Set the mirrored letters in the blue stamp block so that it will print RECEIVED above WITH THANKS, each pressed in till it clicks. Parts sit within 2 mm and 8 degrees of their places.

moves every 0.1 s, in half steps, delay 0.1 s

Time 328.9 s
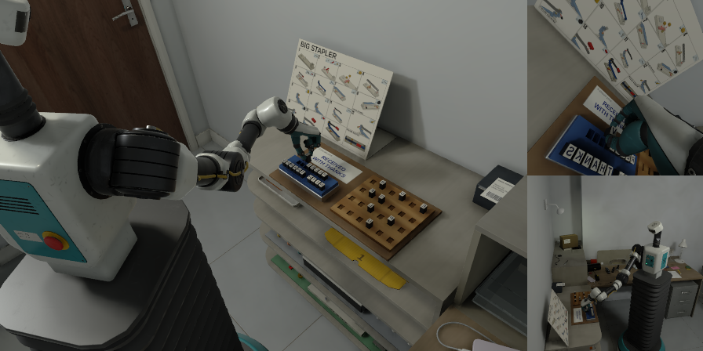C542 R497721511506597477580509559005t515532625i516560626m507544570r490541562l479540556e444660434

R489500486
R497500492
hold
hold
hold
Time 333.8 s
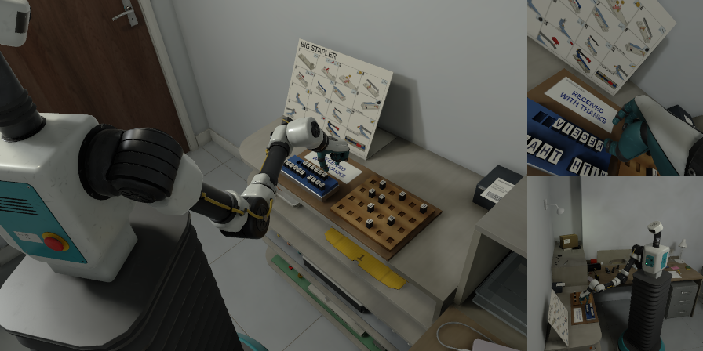C542 R518719492500600500580500560017t515524624i515570625m506543572r491541562l479540557e458675407

R589500436500498500500m500500502r499500502l500499502
R590498434
R590500434r500500502
R589500436
R589500436
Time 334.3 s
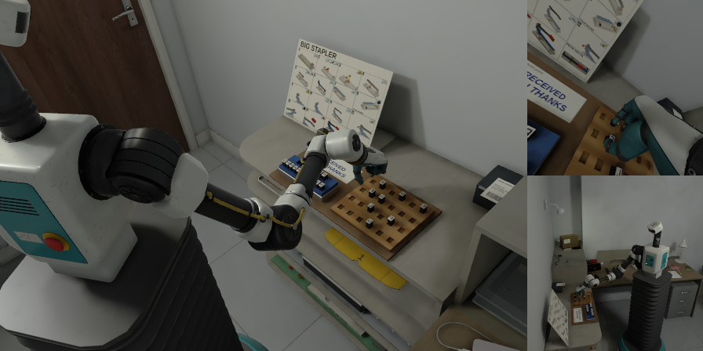C542 R541720475499600500579500561017t515524624i515570625m506543574r490541565l478539559e475670394

R589498438501498498500
R587500437
R587500437
R583502439
R561510455
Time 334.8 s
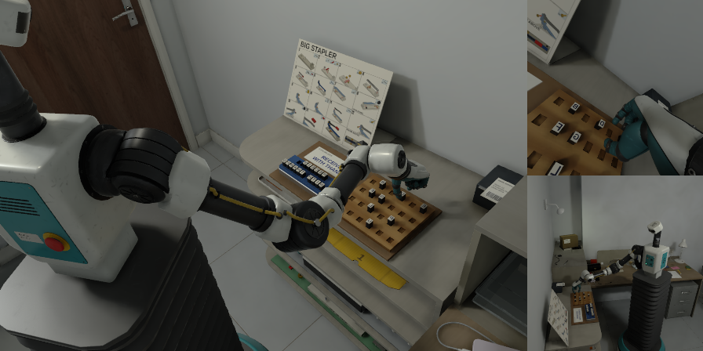C542 R565722458500600500579500562017t515524624i515570625m506543574r490541566l478539560e488662387

R534522473498498499500
R513518489
R499506497
hold
hold
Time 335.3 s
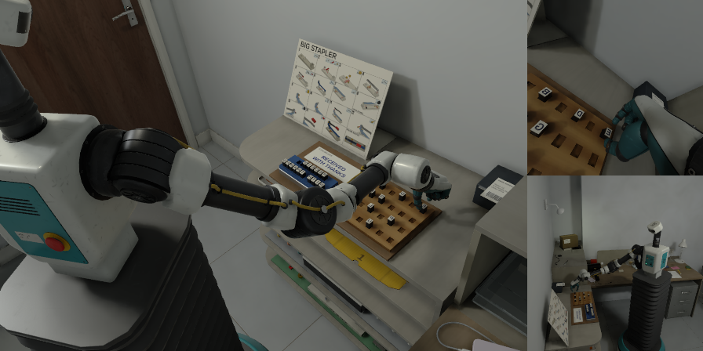C542 R574726451500600500578500562017t515524624i515570625m506543574r490541566l478539560e491658391

R496496498
R496498498t500504500i500495500
R496510500
R496520500i500495500
R496520500t499503500i500494500
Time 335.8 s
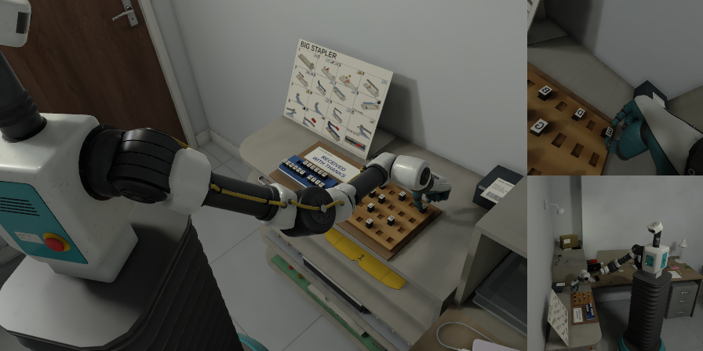C542 R574728451500600500578500562012t516528624i515566626m506543574r490541566l478539560e491658392

R496510500t499503500
Ri501494500
Rt500503501i501494500
Rt500503501i501494500
R496496498t500502500i500497499
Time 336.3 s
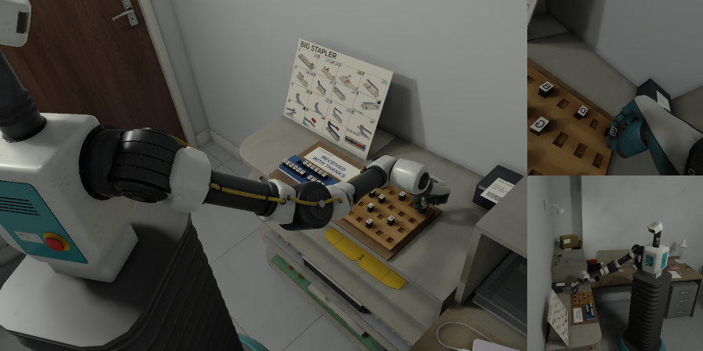C542 R574730452500600500578500562006t515530625i516559626m506543574r490541566l478539560e490657396

Rt501506497i501493497m500500498r500500498l501500498
Rt501508497i501492497m500500497r500500497
Ri501492497l501501497
Rt501510498i502491497m500500497r500500497
R495494497m500500497r500500497l501501498
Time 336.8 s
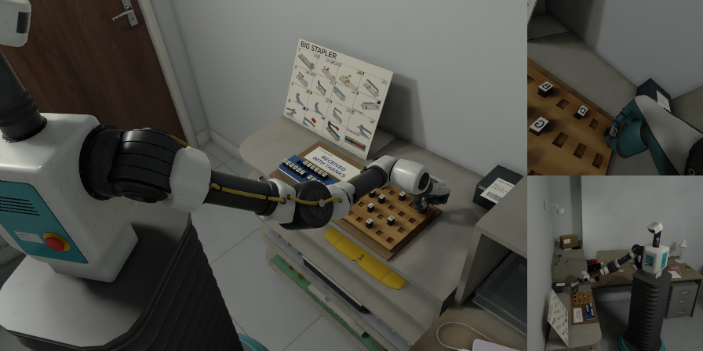C542 R574731452500600500578500562005t515531624i516558625m506544571r490541563l479540557e490657396

R493494496m500500497l500500498
Rm500500497r500500497l500500498
hold
Rt501508498i501490497m500500497r500501497l500501498
hold
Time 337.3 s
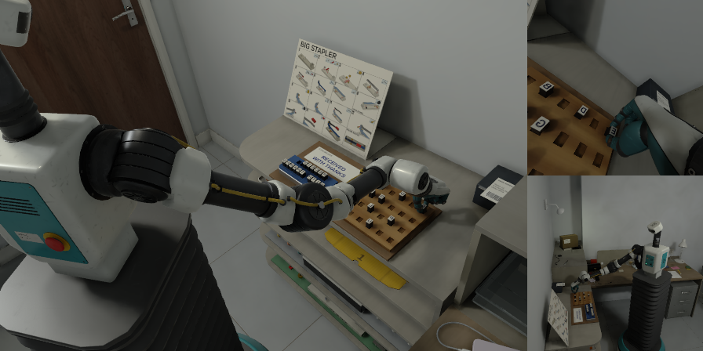C542 R574731451500600500578500562004t515532624i517558626m506544567r490541559l479540554e490658395

R495486497t501507498i501491498m500500497r500501498l500501498
R494474499t501506499i501492498m500501498r500501499
R485468503t500505499i500493498m500501500r500501500l501500500
R467474512t500504499i500494498m500500502r500500501l501499501
R445484523m500499503r500500502l500499502
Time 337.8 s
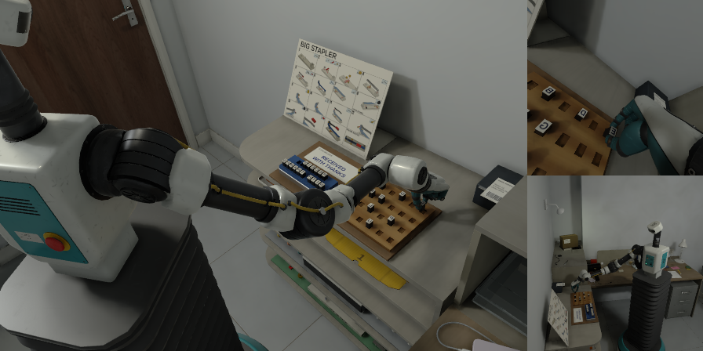C542 R572727452500600500578500562005t515531625i516558626m506545564r490542558l479541552e490659391

R431492538i501496499m500499503r500499502l500499502
R422494554t501504499r500499502l500500502
R422496568m500500502
R421498579r500500502
R425496585t500504499l501500501
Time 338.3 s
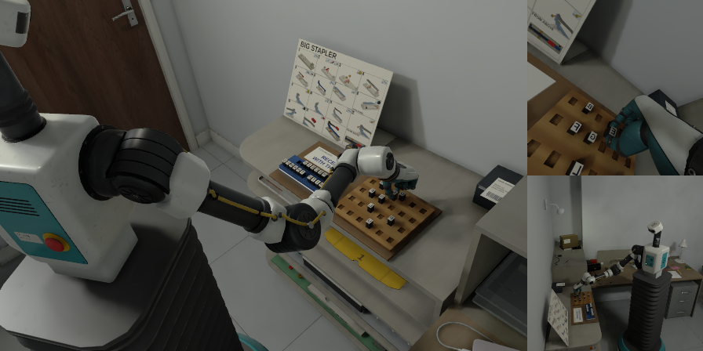C542 R554726465500600500578500562005t515531625i516558626m506544568r490541560l478540555e483666389

R426496586m500500501
R425500583
R419502582
R417500578
R417496574
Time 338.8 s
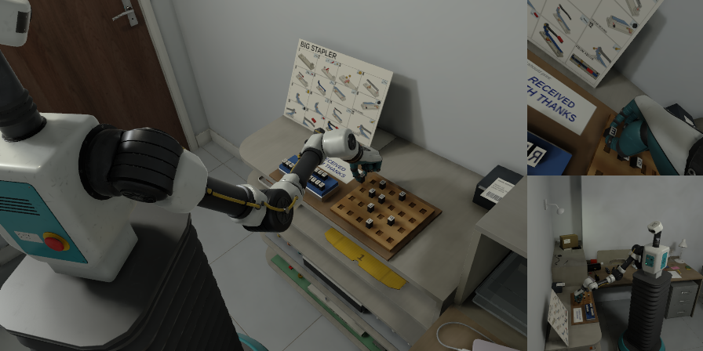C542 R535726488500600500578500562005t515531625i516558626m506544569r490541562l479540556e470669406

R415490573
R412486569498500499500
R408482569490500497500
R408480565485502494500
R412476558482502495500
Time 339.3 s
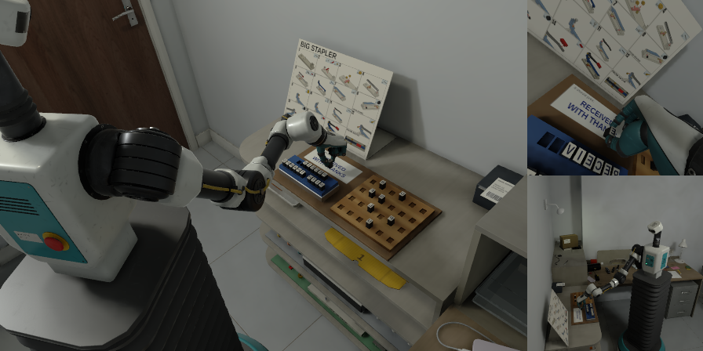C542 R513724507501600495578502562005t515531625i516558626m506544569r490541562l479540556e455667422

R417480543482502495500
R428482526482502495500
R438492506482502495500
R455498486482502495500
R469504477487502495500
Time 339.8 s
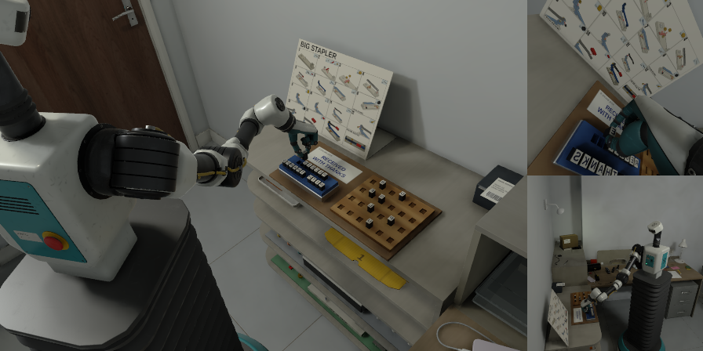C542 R494721514505598479580509560005t515531625i516558626m506544569r490541562l479540556e444659436

R484502483
R494500490
hold
hold
hold
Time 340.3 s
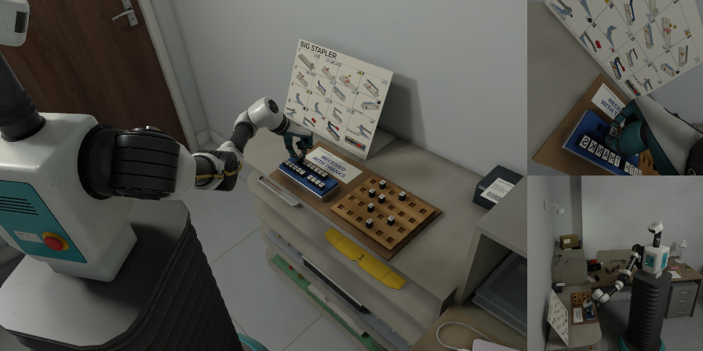C542 R492722511507596475580510559005t515531625i516558626m506544569r490541562l479540556e441660435

hold
hold
hold
R501496498
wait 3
R498502499497498501500
R498506499496494503500
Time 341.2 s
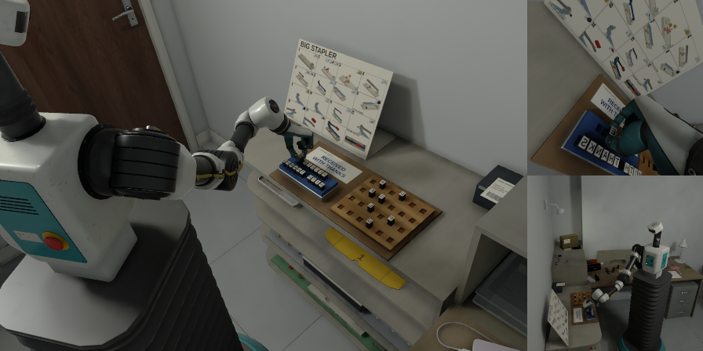C542 R492722511506596475580510559005t515531625i516558626m506544569r490541562l479540556e441660435

R500504500
R500502500499498502500
R498500504
R498498508
R498496508502500501500
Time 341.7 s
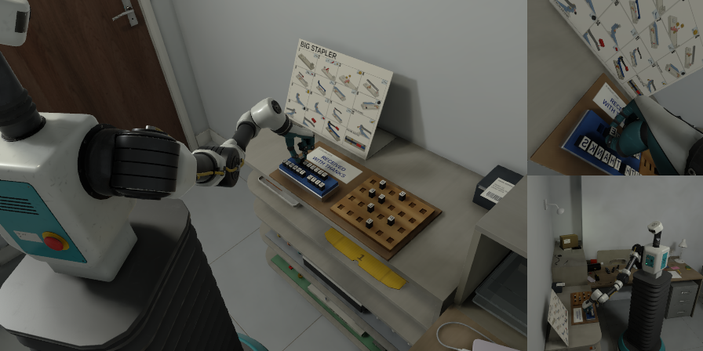C542 R493724512505596473578513561005t515531625i516558626m506544569r490541562l479540556e442658436

R498498504506500501500
R499500493517500502500
R499500484529500506500
R502500479535500507500
R501500480535500507500
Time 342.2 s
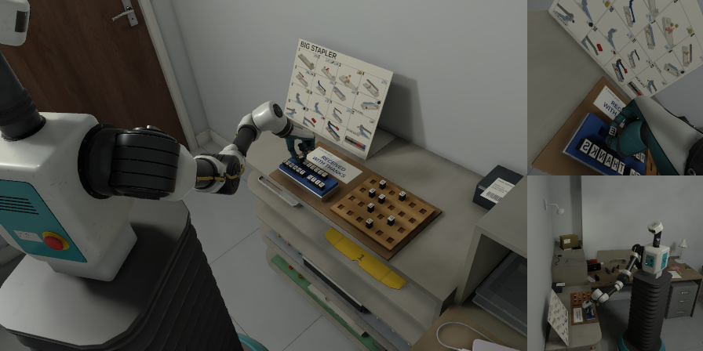C542 R493724512503599484578508562005t515531625i516558626m506544569r490541562l479540556e442664431

R500500487522500505500
hold
hold
hold
R496500498t501506498i500495498m500500501r500500501l500499501
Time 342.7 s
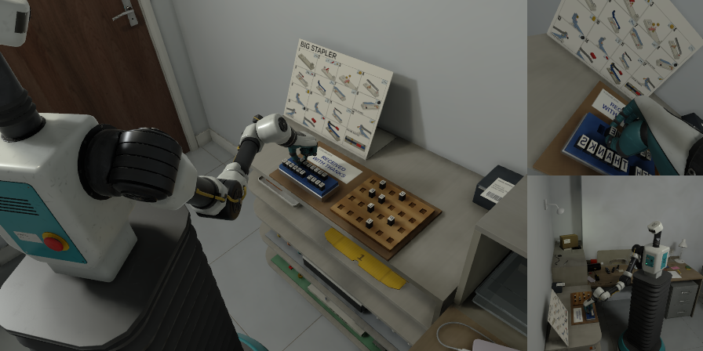C542 R493725510500600500578500563005t515531625i516558626m506544569r490541562l479540556e442671421

R496502498t502510497i501490497m500500499r499500500l500499500
R497512496t502515496i502485495m500500497r500501498l500500498
R497520496t502515496r500500497
R496518495m500500497l501501498
Rm500500497r500501497l500501498
